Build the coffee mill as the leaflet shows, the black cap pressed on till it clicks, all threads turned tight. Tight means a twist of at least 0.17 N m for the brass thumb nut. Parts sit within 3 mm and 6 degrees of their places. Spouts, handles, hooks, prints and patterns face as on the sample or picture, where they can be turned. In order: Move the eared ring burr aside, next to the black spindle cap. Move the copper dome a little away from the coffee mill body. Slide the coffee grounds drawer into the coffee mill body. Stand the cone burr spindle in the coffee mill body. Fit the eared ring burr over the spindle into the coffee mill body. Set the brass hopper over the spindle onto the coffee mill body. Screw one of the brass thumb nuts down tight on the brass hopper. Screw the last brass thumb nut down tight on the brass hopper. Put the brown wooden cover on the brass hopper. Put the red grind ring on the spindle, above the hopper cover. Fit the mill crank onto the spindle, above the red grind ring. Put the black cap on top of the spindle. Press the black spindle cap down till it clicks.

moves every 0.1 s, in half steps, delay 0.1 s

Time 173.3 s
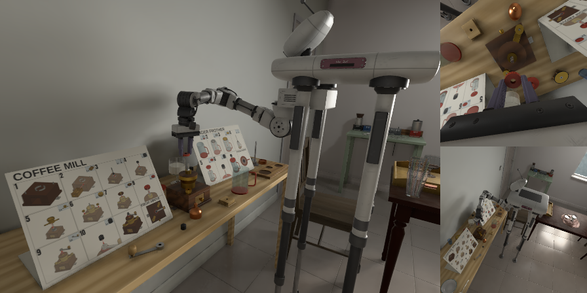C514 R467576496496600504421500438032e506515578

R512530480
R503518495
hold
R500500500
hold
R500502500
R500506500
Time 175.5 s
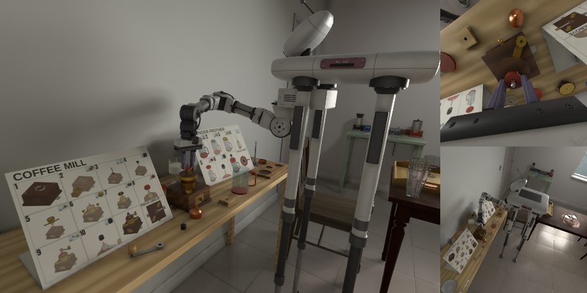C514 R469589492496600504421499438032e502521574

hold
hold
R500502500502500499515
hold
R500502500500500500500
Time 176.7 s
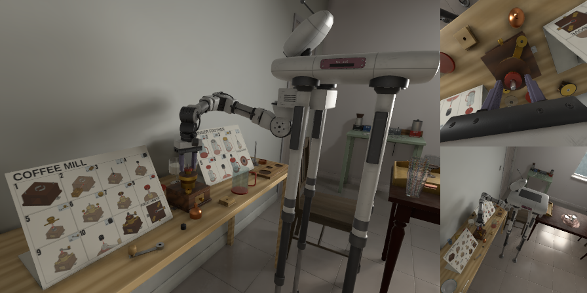C514 R469590492497600504421500438047e501521574

R515454477
R525452449500500500497
R525470421500502500500
R518494403499504498494
R504516397499504498500
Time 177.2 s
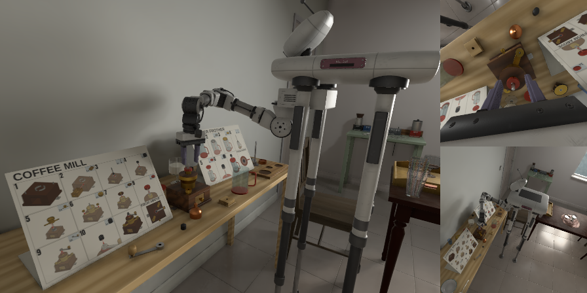C514 R473580482496600504421500439047e500516566

R490530398499504498500
R478540400499504498500
R473546404499506498500
R472548406497506500500
R473550404497504500497
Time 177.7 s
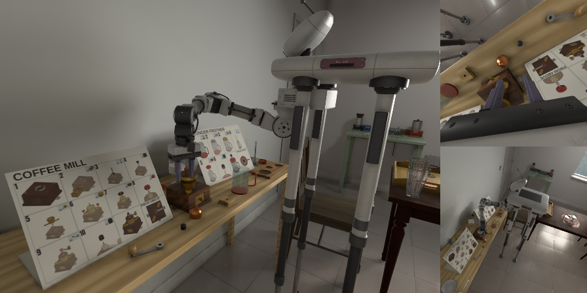C514 R470588455499600503418501442041e492522540

R473550404497504500500
R472550406497506500500
R473552407497506500500
R473556410497504500500
R475558419497504500500
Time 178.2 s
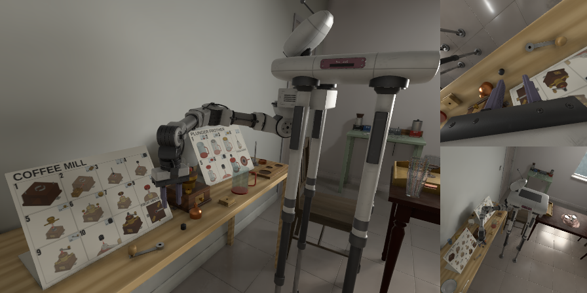C514 R463601429500600502416501446038e493534513

R478558432
R486548456498502501500
R490536479
R493520495
hold
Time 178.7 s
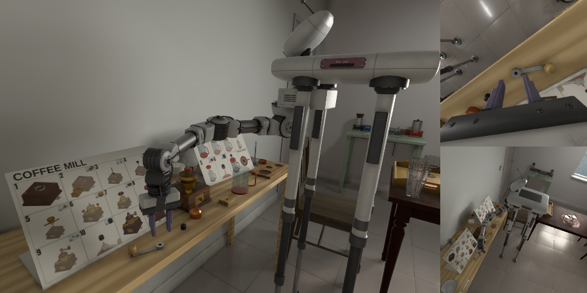C514 R458614413500600500414501448038e500545493

hold
hold
R496512498
R493524498
R496536498
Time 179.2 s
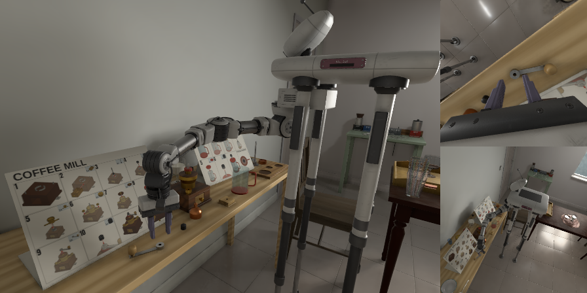C514 R458615413500600500414500448038e500546492

R497540500
R500536500
R500524500
R500514500
R500504500
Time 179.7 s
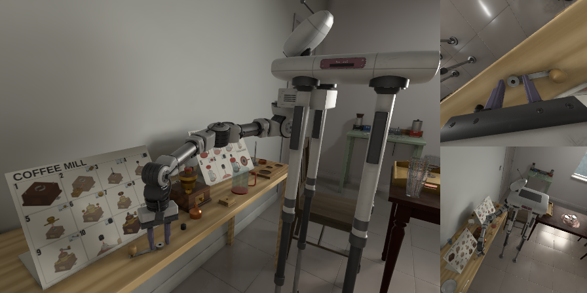C514 R457624413500600500414500448038e501551491

hold
hold
R500500500500500500462
hold
hold
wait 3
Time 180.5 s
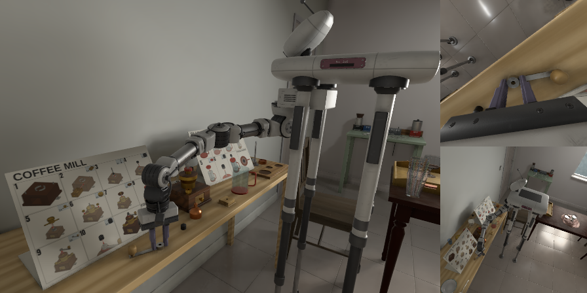C514 R457625413500600500414500448022e501551491

hold
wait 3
R500484500
R500466500500502500500
R500456503500512500500
R501454504500524500500
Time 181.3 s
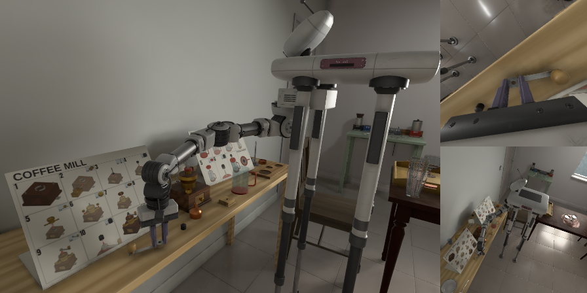C514 R457621413500600500414500449021e501549491

R501452510500532500500
R503454516500536500500
R504456520500536500500
R504460523502536499500
R504462526502536499500
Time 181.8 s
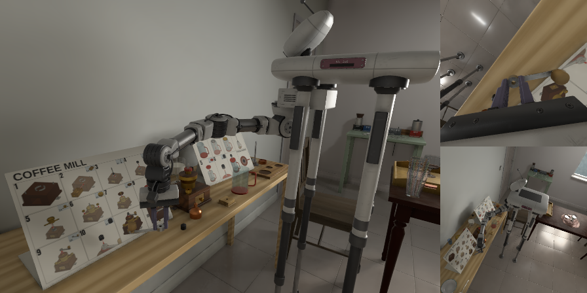C514 R458609416500600500403500475021e498542497

R505464527500536500500
R503464531500538500500
R504464533500538500500
R504466533500536500500
R504466533502536499500
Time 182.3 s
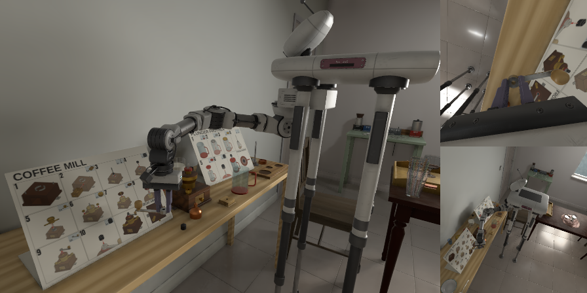C514 R459599424500600500401500511021e494534507

R504468533502536499500
R504468533500536500500
R504468533500538500500
R504468533500538500500
R504468536502536499500
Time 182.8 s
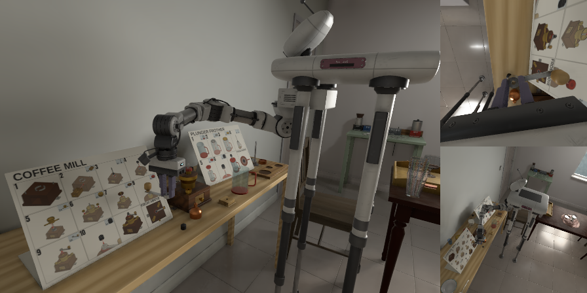C514 R460591433500600500410500544021e493527518

R504468536502536499500
R504468536500536500500
R506470535500536500500
R506474537502536499500
R505478540502536499500
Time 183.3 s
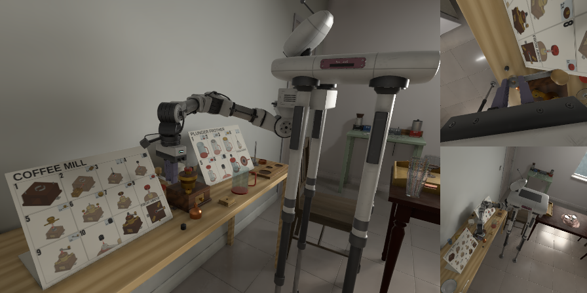C514 R462582443500600500431500572021e493520528

R507482542500538500500
R508484543500538500500
R506488544500536500500e502498546
R508490546502536499500e502502546
R508492546502536499500e504500544
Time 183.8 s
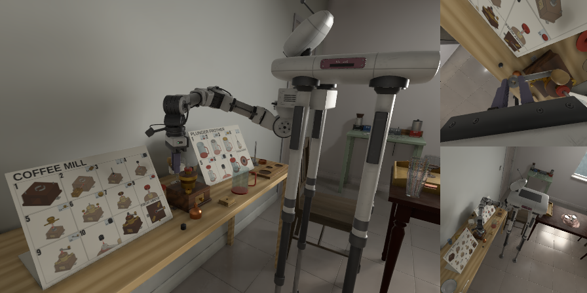C514 R464578455500600500460500592021e494515540

R506490544500536500500e502508546
R508492546500536500500e503510547
R508494546502538499500e509494542
R508494546502538499500e511494541
R509494545500536500500e506512544
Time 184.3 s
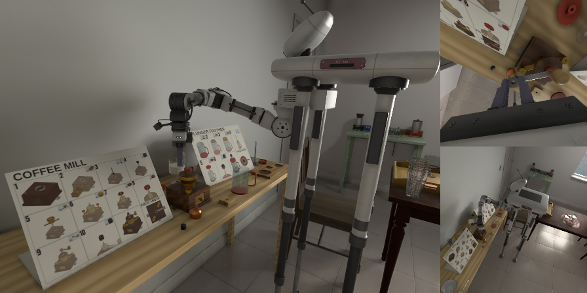C514 R466576467500600500494500600021e496516552

R508496546500536500500e508512546
R506496547502536499500
R508496546502536499500
R508498546500536500500
R508500546500538500500
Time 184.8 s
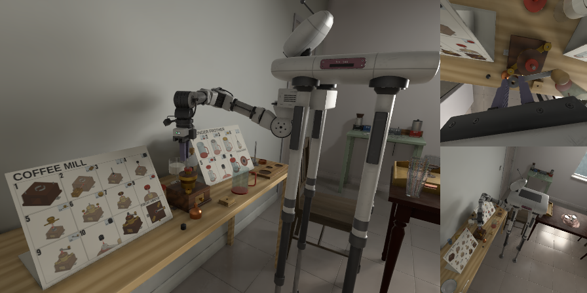C514 R468575480500600500528500596021e499516564

R506504544502536499500e515508542
R506510537502532499500e506530537
R505516530500528500500
R501518517500518500500
R502518506502508499500
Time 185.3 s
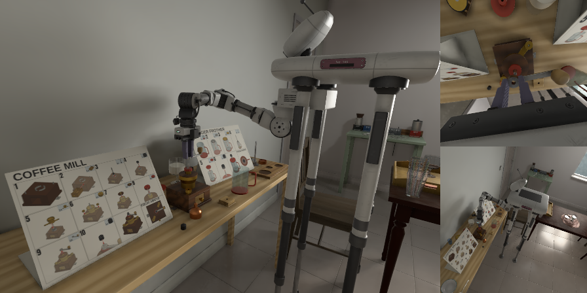C514 R470577490500600500557500582021e503518575

R500514500
R500506500500500500500
hold
hold
hold
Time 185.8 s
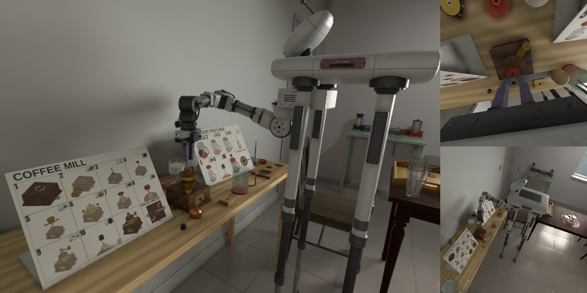C514 R470579491500600500560500580021e503519575

R499504498
R500508500
R500510500
R500510500
R500510500
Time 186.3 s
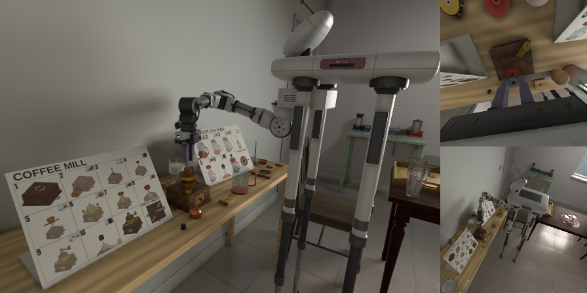C514 R470581491500600500560500580021e503520575

R500510500
R500510500
R500510500
R500510500
R500510500
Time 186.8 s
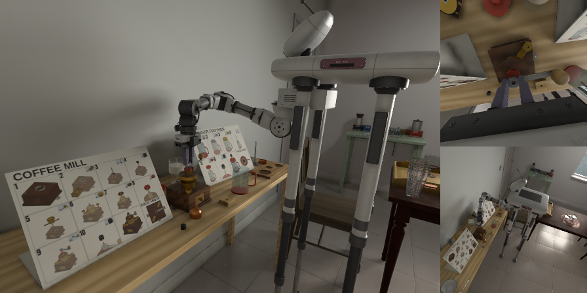C514 R470584491500600500560500580021e502521576

R500510500
R500510500
R500510500
R500508500
hold
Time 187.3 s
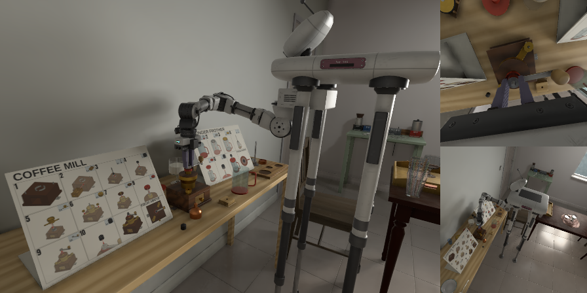C514 R470587491500600500560500580021e502522576

R500502500
hold
hold
R501502502500500500517
hold
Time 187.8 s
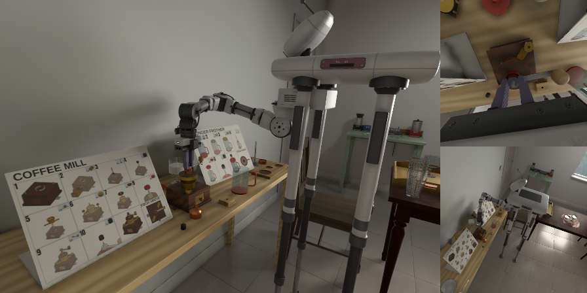C514 R470587491500600500560500580021e502522576

hold
hold
hold
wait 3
R499484498
R500466494
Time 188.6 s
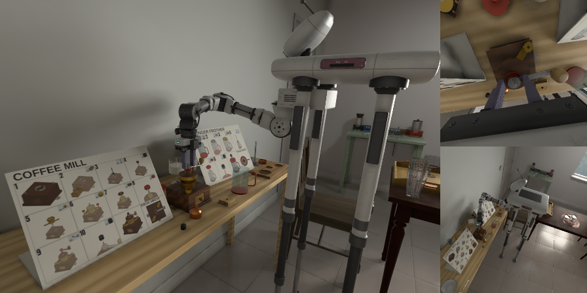C514 R470587491500600500560500580038e502522576

R507454471
R512458443500500500497
R511482417
R511512402
R509542403
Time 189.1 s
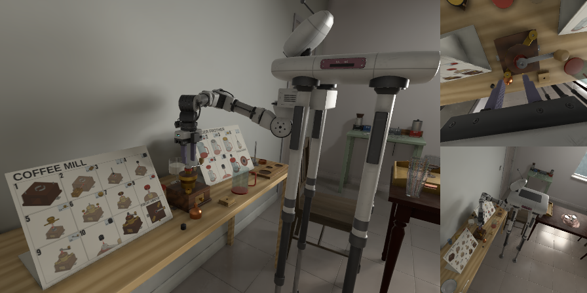C514 R472578480500600500560500580038e499518566

R503562411e469538421
R499570416
R501574418
R501578421
R500580426
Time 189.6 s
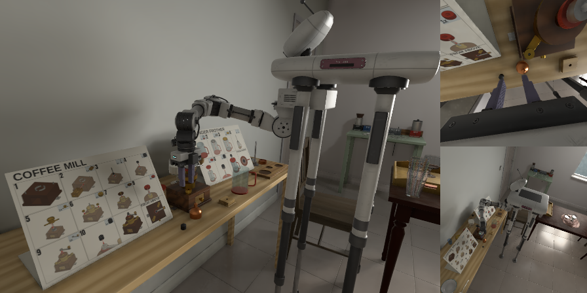C514 R473594456500600500560500580035e491527543

R498582436500500500500
R500578448
R500562469
R500544487
R499522498
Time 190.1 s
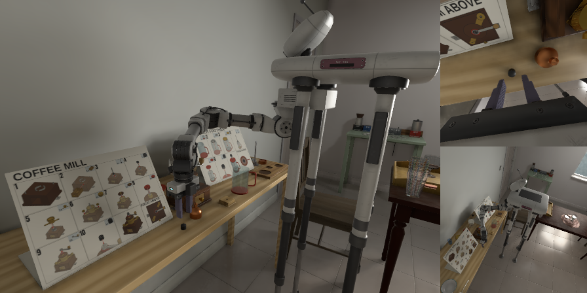C514 R473614440500600501560499580035e490538527

hold
hold
hold
R497510500
R496520498
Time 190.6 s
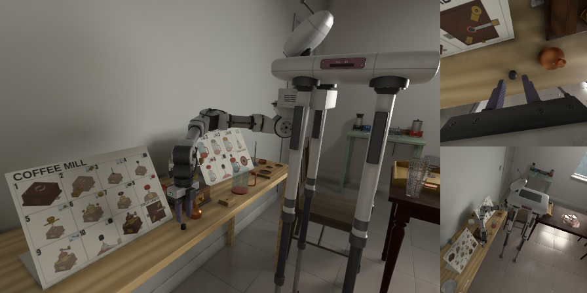C514 R472617440500600500560500580035e490540526

R499530498
R500532500
R500530500
R500522500
R500512500
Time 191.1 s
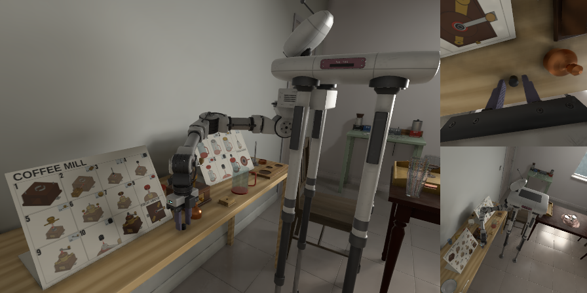C514 R472625440500600500560500580035e490544525

hold
hold
hold
R500500500500500500465
hold
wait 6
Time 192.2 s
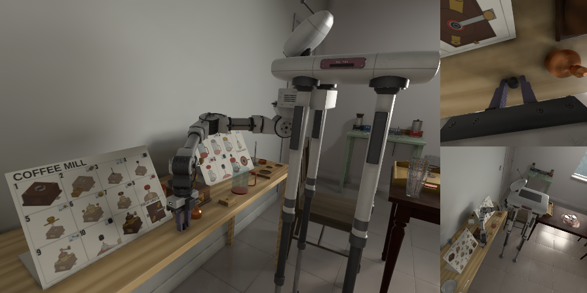C514 R472626440500600500560500580020e490545525

hold
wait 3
R500484500
R498464501
R498438510
R500420521
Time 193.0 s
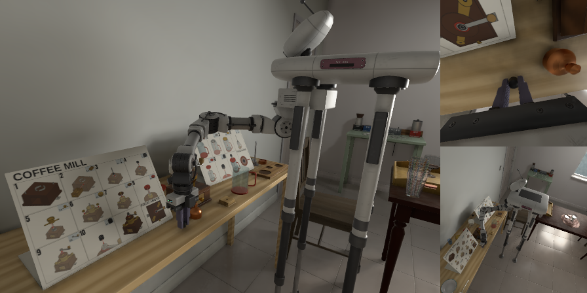C514 R472622440500600500560500580018e490543526

R498414541
R497418561
R494424573
R495428578
R498430581
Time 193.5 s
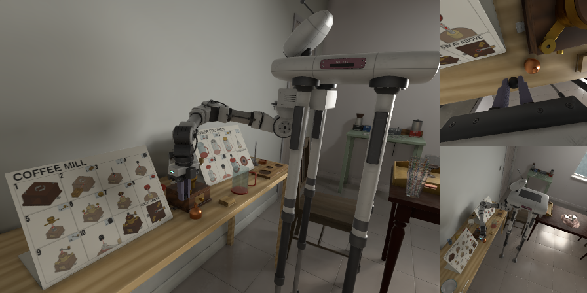C514 R471601452500600500560500580018e491530540

R496432582
R496432582500500500500
R496434582e528472576
R496436585
R496442582
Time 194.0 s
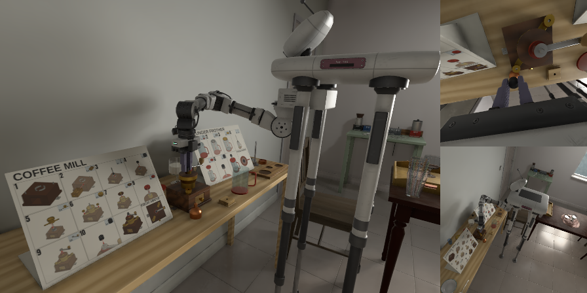C514 R471582475499600500560501580018e497520561

R496458569
R499478554
R498500531
R499516511
R501516502
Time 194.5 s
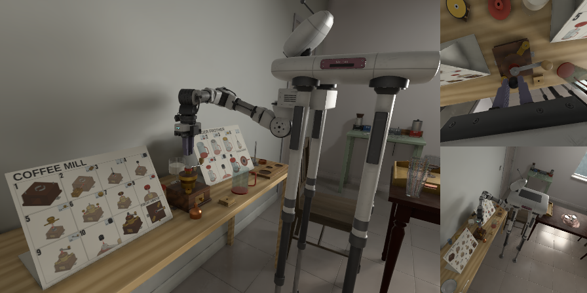C514 R470574491500600500560500580018e504516575

R500506500
hold
hold
R500514500
R501526502
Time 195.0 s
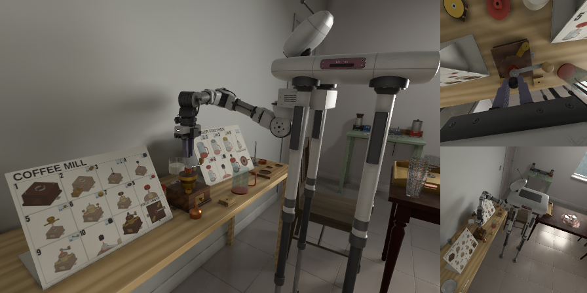C514 R470575492500600500560500580018e504517575

R501528502
R501526502
R500516500
hold
hold
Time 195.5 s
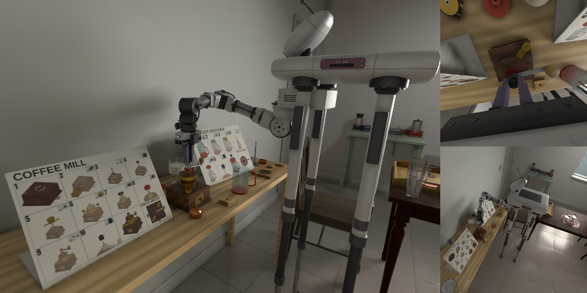C514 R470581492500600500560500580018e503519576

hold
R500502500
R500506500
R500510500
R500510500
R500508500
R500506500
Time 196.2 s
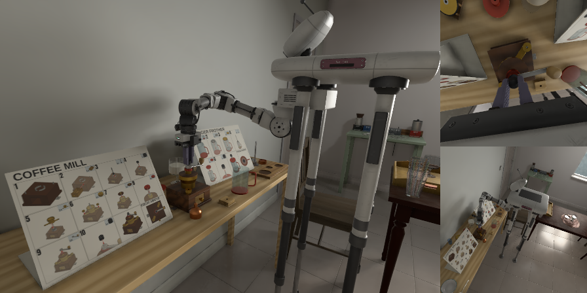C514 R470583492500600500560500580018e503520576

R500504500
hold
hold
R497500497
R496500493500500500510
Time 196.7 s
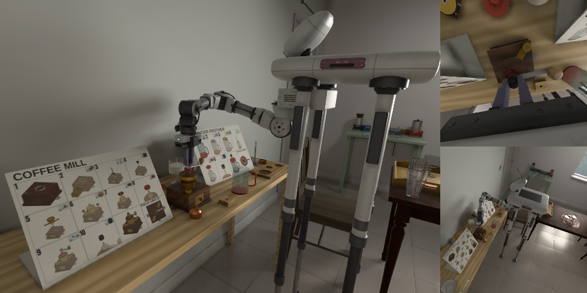C514 R470584492500600500560500580018e503520576

hold
R497500497
hold
R500498500
R501492502
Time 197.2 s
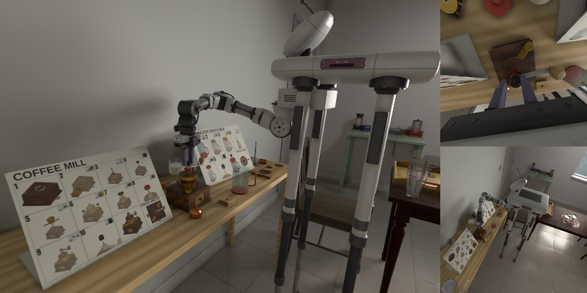C514 R469584491500600500560500580028e502520575

R503484503
R503480503
R501480502
R500488500
R500496500
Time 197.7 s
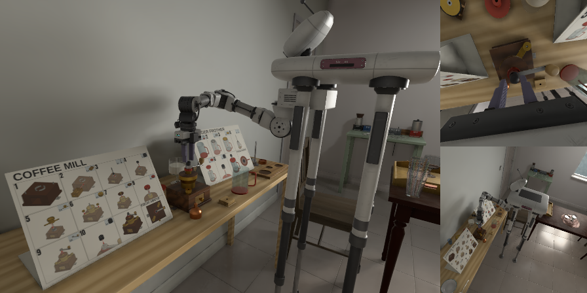C514 R470580491500600500560500580028e503518575

hold
R500500500500500500472
hold
hold
hold
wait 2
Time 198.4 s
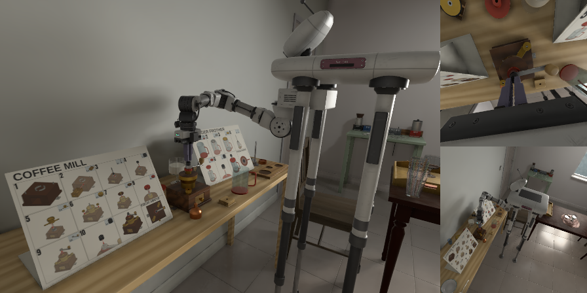C514 R470580491500600500560500580000e503518575

hold
hold
R500504500
R500510500
R500514500
R500518500
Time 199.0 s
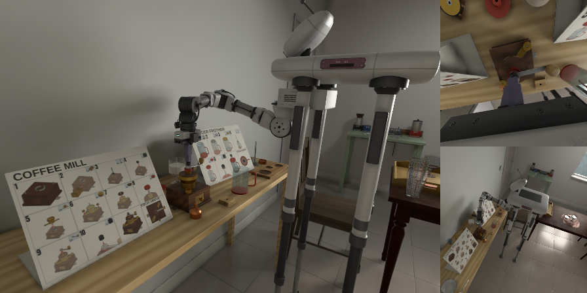C514 R470580491500600500560500580000e503519575

R501524502
R500530503
R500532503
hold
hold
